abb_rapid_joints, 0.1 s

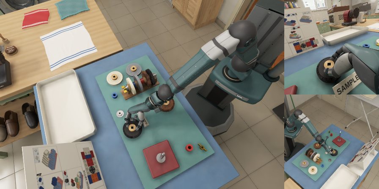R joints 22 30 100 -8 63, 720 -221 905, 70 30 -65, 39 -92 0, 18, tips 15 23 124, 15 69 125, 6 44 66. Torso joints 468. Base. Camera 820 -23 1647, -31 -34 -89, -67 74 -4
MoveAbsJ [21.6,29.6,100.1,-8.4,63.1], vmax, fine, tool0;
g_MoveTo 18.4;
Set_thumb [15.3,23.1,124.2];
Set_index [15.4,69.2,125.0];
Set_middle [6.3,43.8,66.3];
Set_torso [467.9];
Set_base [0.0,0.0,0.0];

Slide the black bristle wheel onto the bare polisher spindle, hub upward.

MoveAbsJ [20.8,26.3,99.3,-4.3,62.9], vmax, fine, tool0;
g_MoveTo 3.3;
Set_thumb [15.9,32.6,122.4];
Set_index [16.5,60.4,123.2];
Set_middle [6.3,44.0,63.8];
